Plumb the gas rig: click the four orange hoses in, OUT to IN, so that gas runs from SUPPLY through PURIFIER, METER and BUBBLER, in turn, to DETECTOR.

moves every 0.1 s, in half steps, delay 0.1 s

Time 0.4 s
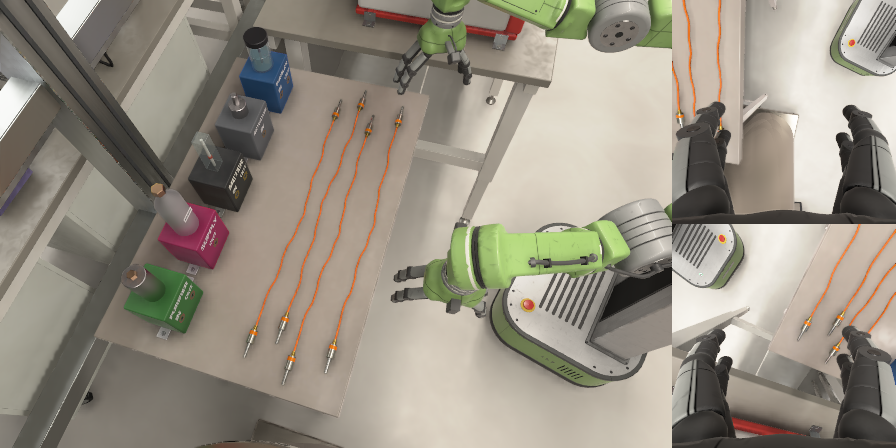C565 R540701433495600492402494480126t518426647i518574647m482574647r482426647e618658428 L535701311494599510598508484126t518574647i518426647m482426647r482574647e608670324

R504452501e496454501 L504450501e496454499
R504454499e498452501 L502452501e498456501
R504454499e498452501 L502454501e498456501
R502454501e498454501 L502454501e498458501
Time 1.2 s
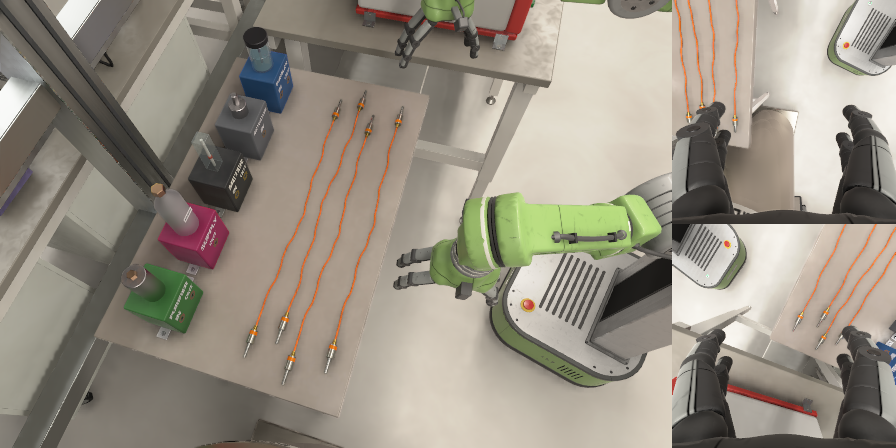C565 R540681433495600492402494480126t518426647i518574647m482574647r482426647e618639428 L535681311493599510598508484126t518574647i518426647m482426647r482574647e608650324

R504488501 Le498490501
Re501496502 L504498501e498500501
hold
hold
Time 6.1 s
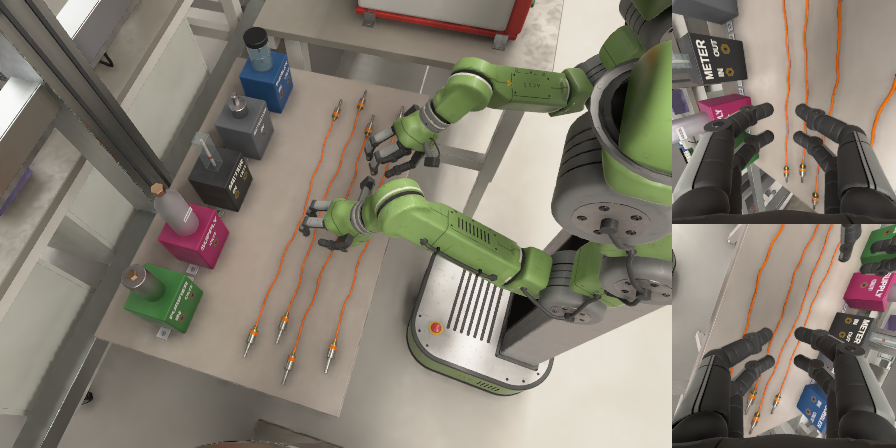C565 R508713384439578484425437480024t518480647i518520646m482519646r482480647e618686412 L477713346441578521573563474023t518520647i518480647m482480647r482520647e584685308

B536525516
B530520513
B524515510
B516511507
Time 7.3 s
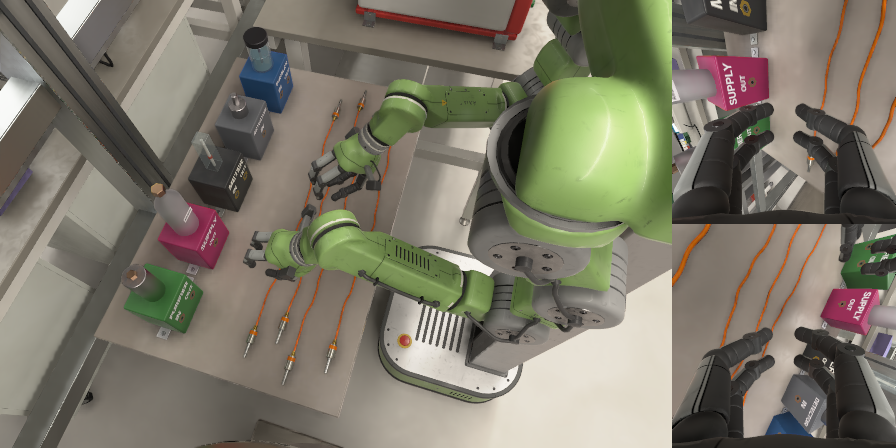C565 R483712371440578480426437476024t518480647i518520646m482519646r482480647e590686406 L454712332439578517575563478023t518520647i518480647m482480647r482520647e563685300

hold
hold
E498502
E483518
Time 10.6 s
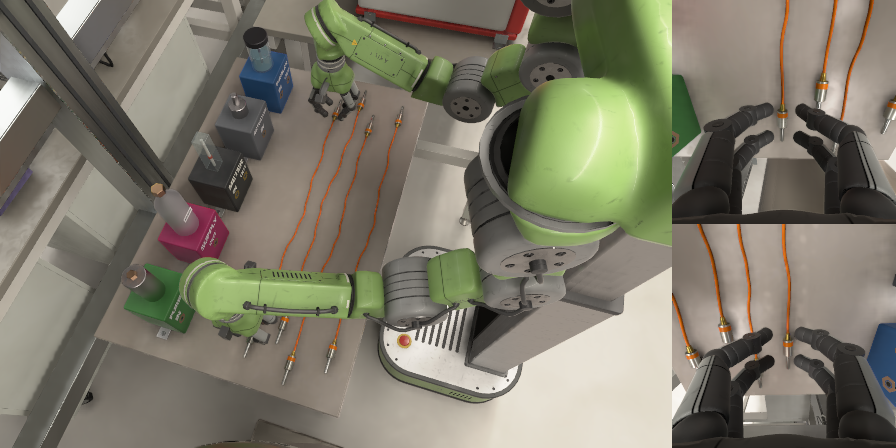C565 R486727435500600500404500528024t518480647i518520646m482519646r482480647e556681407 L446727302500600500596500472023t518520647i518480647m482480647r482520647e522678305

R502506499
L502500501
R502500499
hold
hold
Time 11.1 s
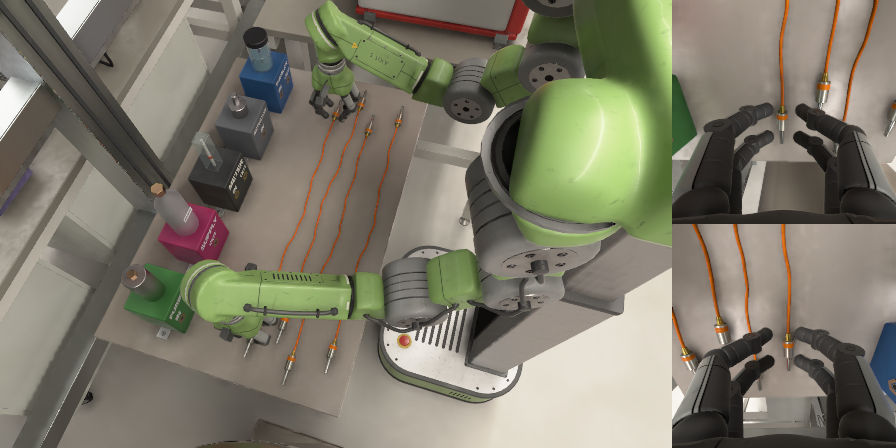C565 R486729435500600500404500528024t518480647i518520646m482519646r482480647e556682407 L446729302500600500596500472023t518520647i518480647m482480647r482520647e522679305

hold
hold
L504498499
R504498499
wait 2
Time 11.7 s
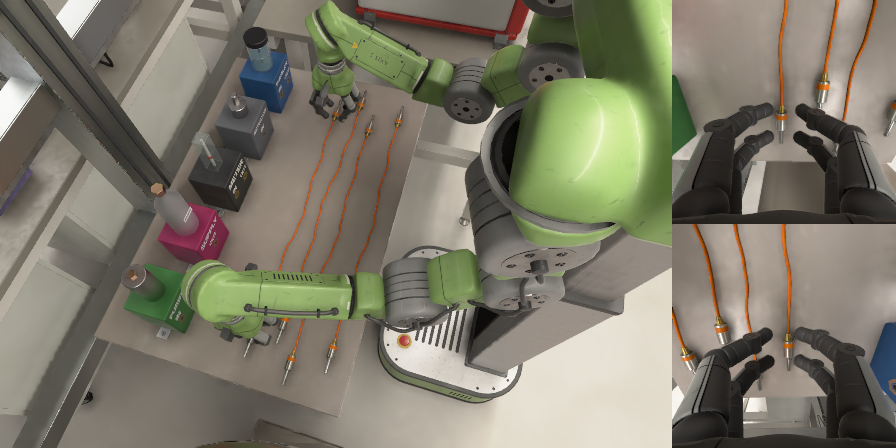C565 R486729435500600500404500528024t518480647i518520646m482519646r482480647e556682407 L446728302500600500596500472023t518520647i518480647m482480647r482520647e522679305

L502498499
hold
R501504502 L502504501
R495512506500498500500 L499512504498500501500
R493520506500496500500 L497520505
R495526506502496499500 L499526504499500502500
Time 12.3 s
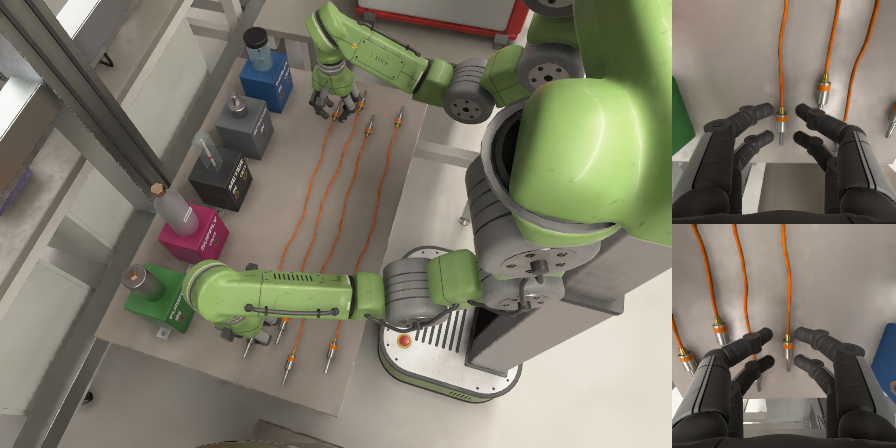C565 R486730435500600500404500528024t518480647i518520646m482519646r482480647e556682407 L446730302500600499596500472023t518520647i518480647m482480647r482520647e522680305

R499526502 L501526502
R502522499 L502522501
R502516499t500505500i500495500m500496500r500505500 L502516499t500495500i500505500m500505500r500495500
R502508499 L502508499
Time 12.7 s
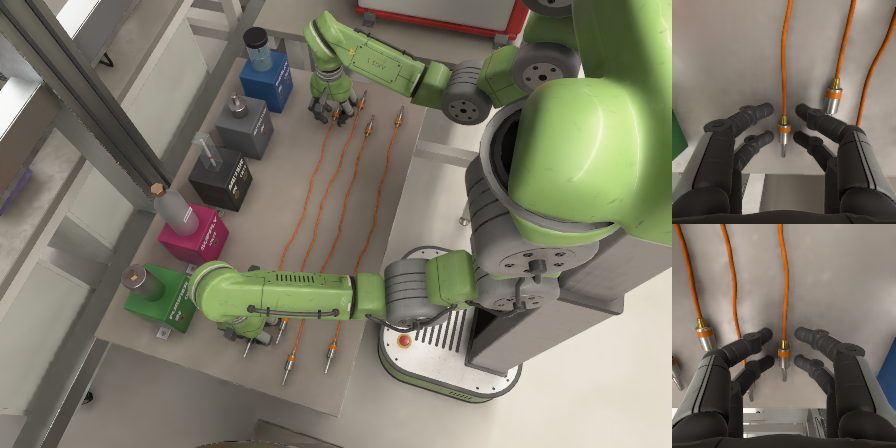C565 R485736436501600501403500526024t518480647i518520646m482519646r482480647e555684407 L446736303499600499596500472023t518520647i518480647m482480647r482520647e523681305

R502506501t500506500m500496500r500505500 L504506499t500495500i500505500m500506500r500495500
Rt500506499i500495500m500496500r500505500 Lt500495500i500506500m500506500r500494500
Rt500506499i500495500m500496500r500504500
R500506500t500502499i500499499m500499499r500502499 Lt500496498i500506497m500507497r500493497
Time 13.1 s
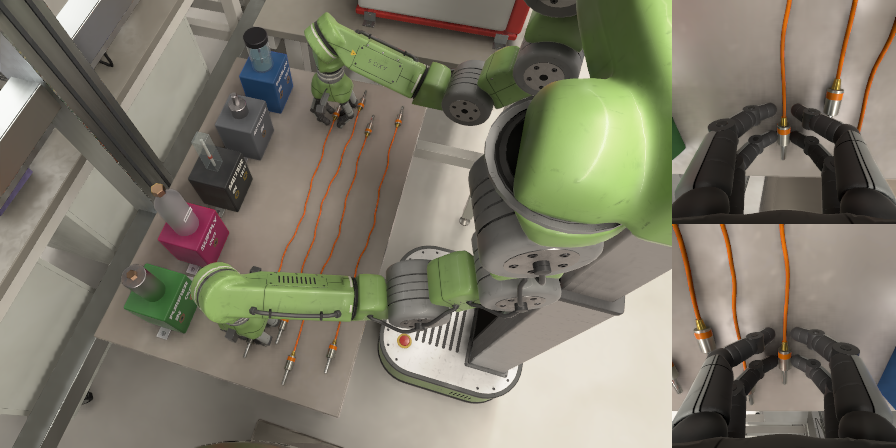C565 R485736436500600501403500526015t519484647i518515647m482515647r482485647e555684407 L446736303499600499596501472014t518515647i518485647m482485647r482515647e523682305

R502504499t500504498i500493497m500492497r500509497 Lt500493496i500512494m500515493r500486493
Rt500509496i500487494m500485494r500516493 L502504499t500490495i500515492m500520491r500481491
R500500500t500511495i500484492m500481492r500520491 L502500499t500490496i500514494m500521491r500479491
R502496499t500509496i500487494m500481492r500521491 L502498499
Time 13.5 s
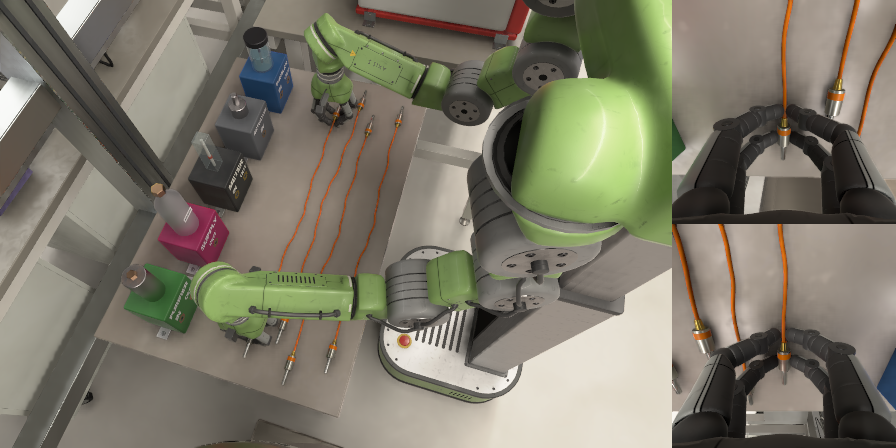C565 R485736436501600501403500526001t519491645i518508644m482513646r482486646e555684407 L446736303499600499596501471001t518509644i518492644m482487646r482513646e523682305

R502486499500496500500 L502488501500502500500
R502472499500492500500 L503472503500508500500m500521491
R500462500498484501500 L505460511500518500500r500479491
R498458501498474501500i500486494 L506456521502528499500
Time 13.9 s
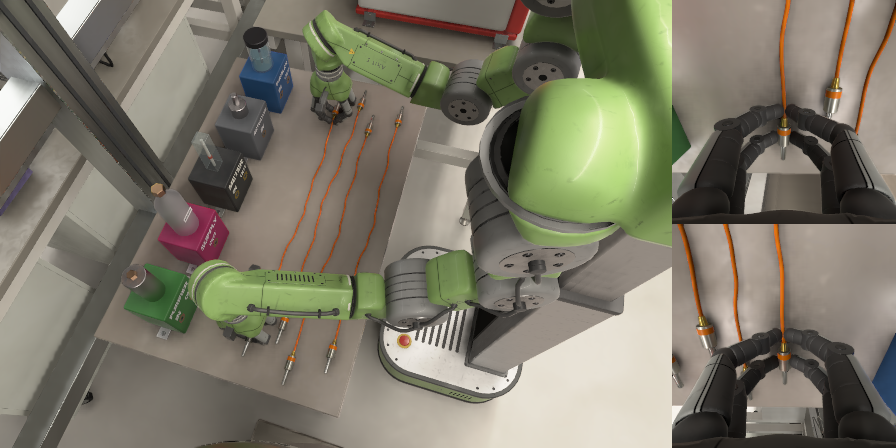C565 R485734436501600501403500523000t519491644i518508644m482513646r482487646e555683407 L446734303499600499595501469000t518508645i518492644m482487646r482513646e523681305

R497460503500466500500 L505460538502536499500
R493468504500462500500 L506470555502538499500
R487478504500462500500t500509496 L508478569502538499500i500514493
R485490506500462500500 L508488579502538499500
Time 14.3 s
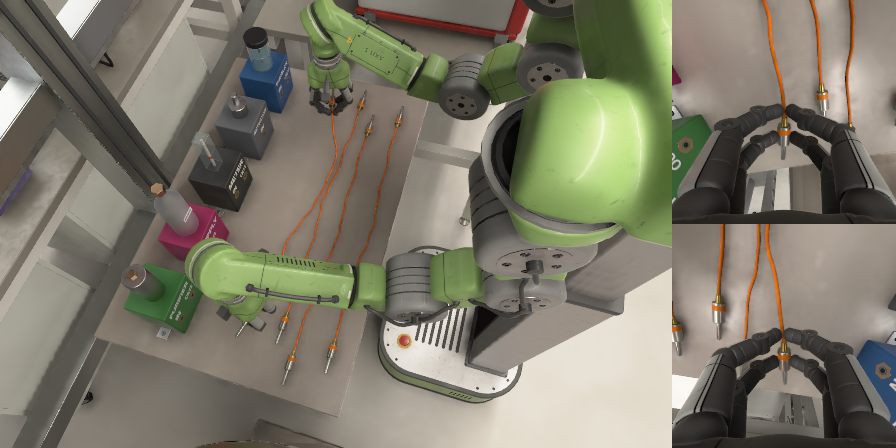C565 R483725436500600501400500499000t519491645i518507644m482513646r482487646e553680408 L447725312499600500584501446000t518508645i518492644m482487646r482513646e523678307

R487496506500462500500 L510496583502538499500
R487498506500462500500 L508498585502538501500
R487498504500462500500e485484506 L508500585502538501500e497502511
R487498504500462500500 L510500585502538501500
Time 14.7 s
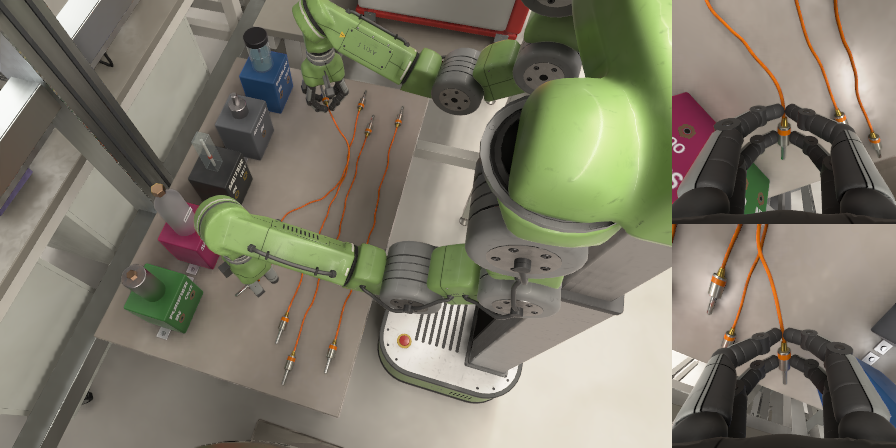C565 R480724438500600501405500470000t519491645i518507644m482513646r482487646e550678409 L448724330499600501565501424000t518508645i518492644m482487646r482513646e522677311

R487500504500462500500 L510498585502538499500
R485500506500462500500e490500503 L510498585502538499500e485486527
R485498506501462502500e491504505 L508498585504538501500e485484527
R485498504501462502500 L508498585504538501500
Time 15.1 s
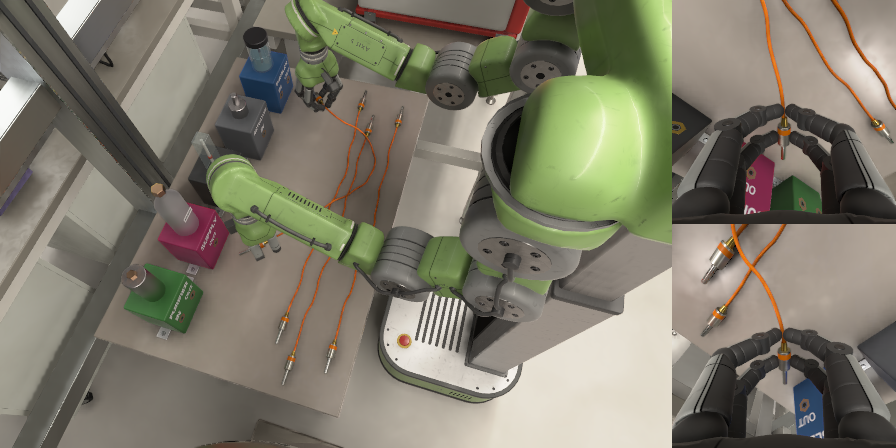C565 R477724439500600501417501444000t519491645i518507644m482513646r482487646e547676410 L450724349499600502540502409000t519508645i518492644m482487647r482513646e520676317

R487498504500462500500 L510498583502538501500
R487498504500462500500 L510498583502538501500
R488498503500462500500 L510498578502538499500
R488498503500462500500 L508498571504538499500
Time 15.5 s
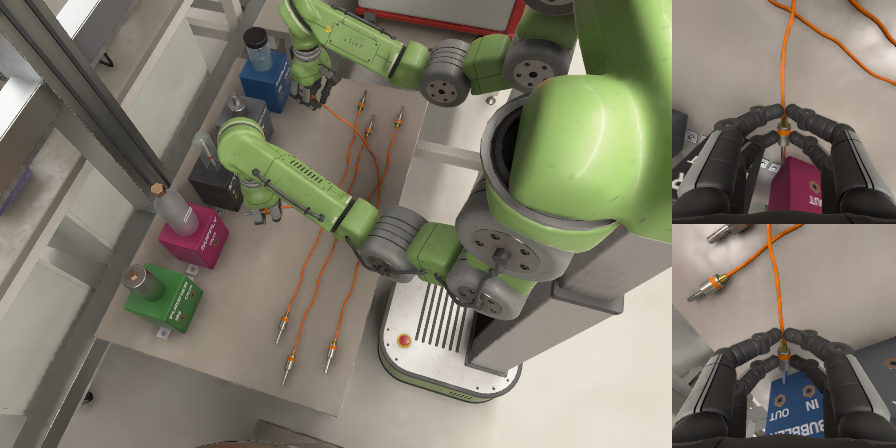C565 R473724440500600500438500422000t519491645i518507644m482513646r482487646e544675412 L452724368500600503512503401000t519508645i518492644m482487647r482513646e516673324

R490500503500464500500 L507500558504538501500
R494500502500464500500 L504500543502538501500
R498500501500470500500 L505502526502532501500
R499502498500480500500 L503502510502522501500
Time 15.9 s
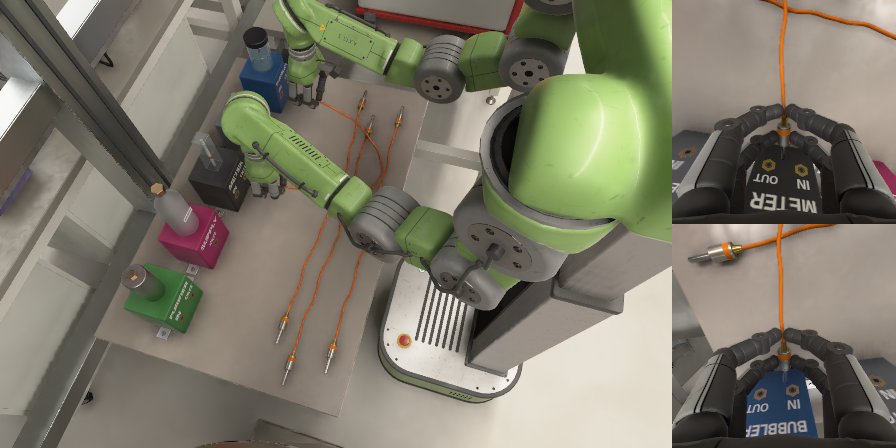C565 R470725441500600500462500407000t519491645i518507644m482513646r482487646e541673413 L453725381501600504482504402000t519508645i518492644m482487647r482513646e512671331

R501504498500490500500 L503502503502512499500
R501502498 L502502499
hold
hold
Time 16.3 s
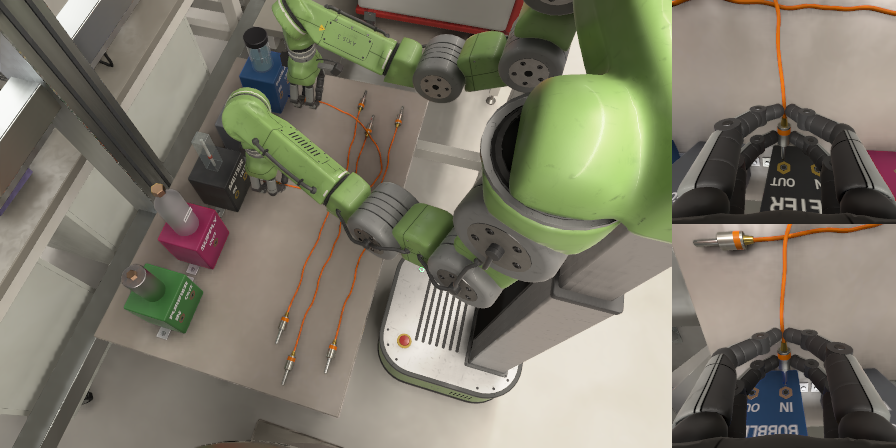C565 R470726441500600500472500404000t519491645i518507644m482513646r482487646e541673413 L453725383502600505472505404000t519508645i518492644m482487647r482513646e512670332

hold
hold
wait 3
R498500499501498504500 L497500497501500504500
R494500500502498506500 L493500498502500506500
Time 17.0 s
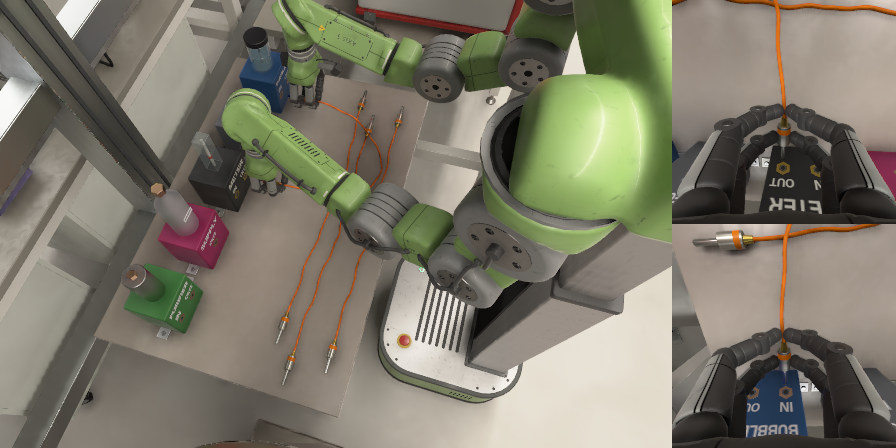C565 R470726441500600500472500404000t519491645i518507644m482513646r482487646e541673413 L453725383501600505472505404000t519508645i518492644m482487647r482513646e512671332

R492498500 L492498500
R490498503 L488498503
R490500503 L486498502
R488498503 L488498501
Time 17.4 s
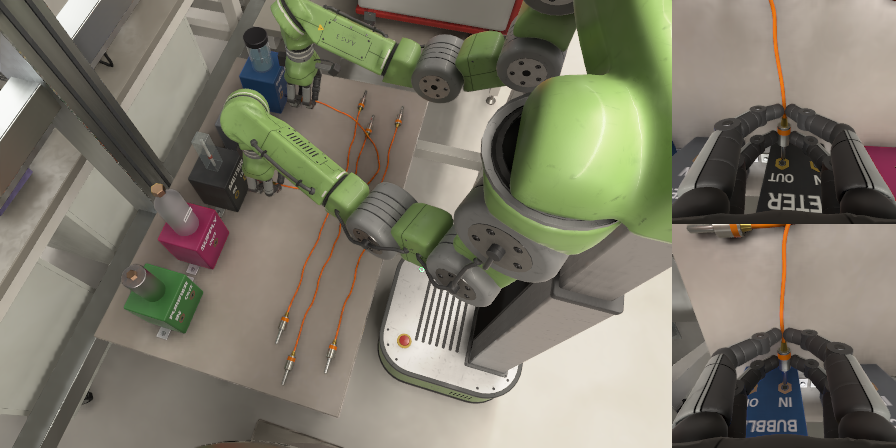C565 R468726442498600501472500404000t519491645i518507644m482513646r482487646e541673413 L450726384499600506472505404000t519508645i518492644m482487647r482513646e511671332

R490498501 L492498502
R492498500 L492498502
R494498500 L494498500
R496498499 L496498499
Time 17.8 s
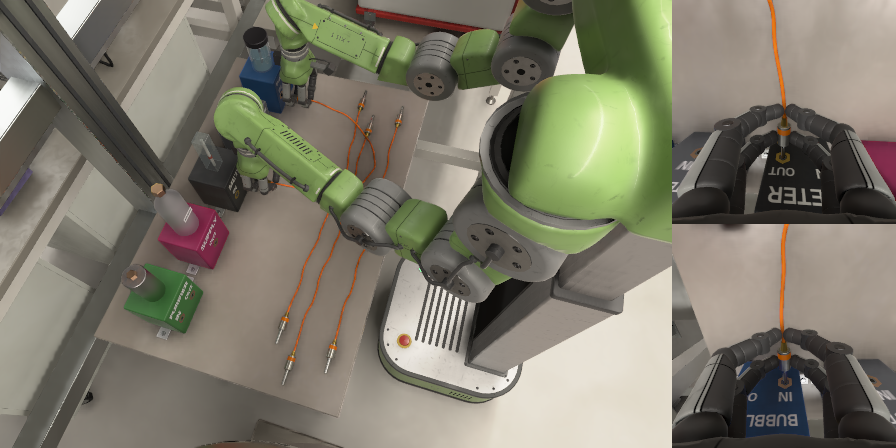C565 R465726443498600501472500404000t519491645i518507644m482513646r482487646e538673414 L448726385500600506472505404000t519508645i518492644m482487647r482513646e509670333

hold
L499498498
hold
hold
R498498501t500513494i500482490m500475488r500526488 L498500499t500487494i500519490m500527487r500474487
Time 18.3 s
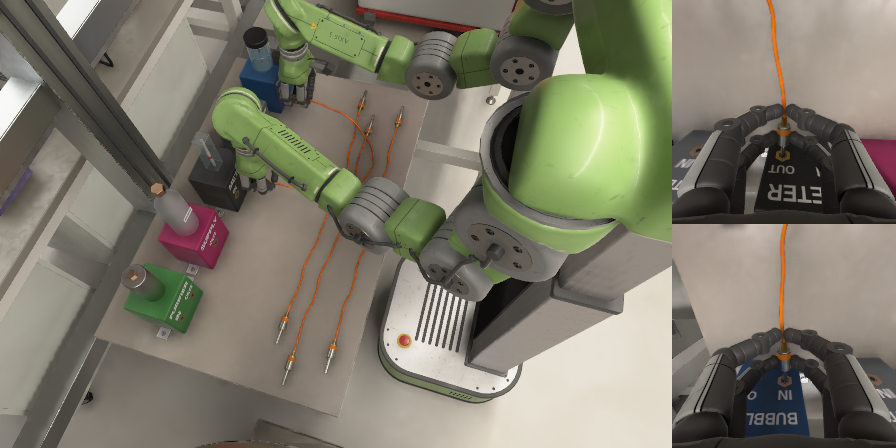C565 R465726443498600501472500404000t519491645i518507644m482513646r482487646e537673414 L447726385500600506472505404000t519508645i518492644m482487647r482513646e509669334

R492498502t500524485i500467477m500461474r500540474 L492500500t500476485i500534477m500541472r500459473
R487498504t500532477i500458464m500452461r500549460 L488500501t500468477i500543464m500550459r500450460
R484500503t500532477i500457463m500451460r500549459e483484505 L482498503i500543463m500550458r500450459e491498505
R478498504i500461466e488488503 L476498505t500468477i500540465m500551458e482488509
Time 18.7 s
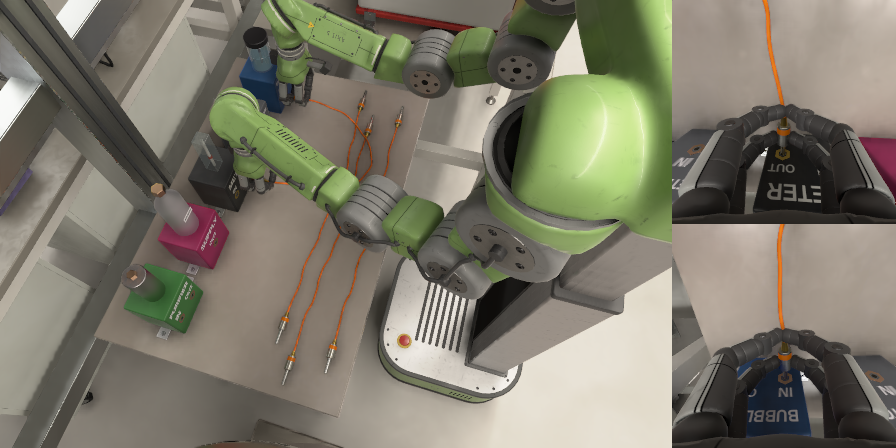C565 R463726443498600501472500404000t519494643i518503642m482513646r482489645e536672415 L446726385500600506472505404000t518507644i518495643m482487646r482512646e507669334

R476500505i500463468e481488508 L475498507e488490508
R474498505e488494503 L474498505e482488509
R471496507i500462468r500549460e479492508 L469498507
R465498510501498502500e478488509 L463498509
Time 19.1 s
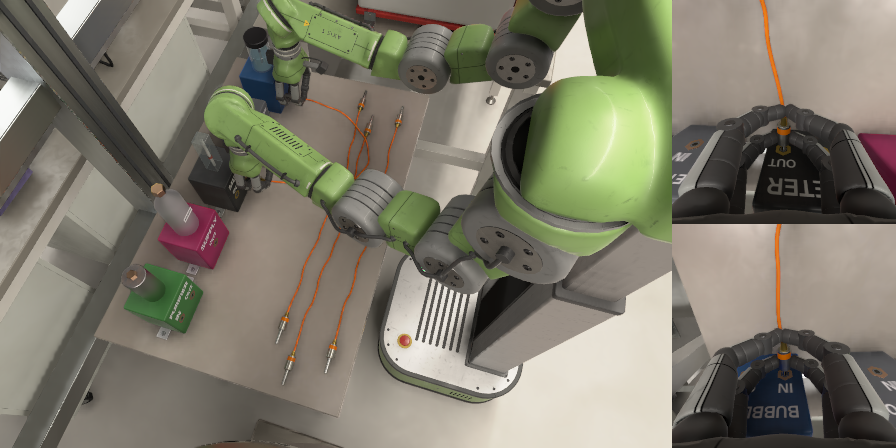C565 R461726444498600500472500404000t519494643i518503642m482512645r482488646e533670416 L444726386500600506472505404000t518507644i518495643m482488646r482512646e504667336

R460498512 L457498510r500450459
R465500508 L463500509
R473498506m500452461
R479498506 L476500505
